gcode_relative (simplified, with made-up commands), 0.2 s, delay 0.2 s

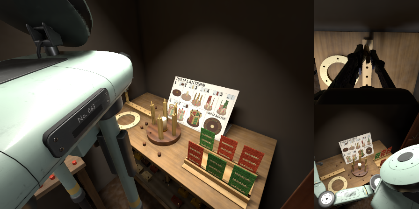R 807 157 168, 11 19 -98, 86 -50 0, 17. Base. Camera -148 -327 631, 83 21 -52, 20 -98 -7

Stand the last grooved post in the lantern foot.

G91 G1 X-22.8 Y-19.3 Z9.1 A-2.3 B-0.4 C10.4 S0.0
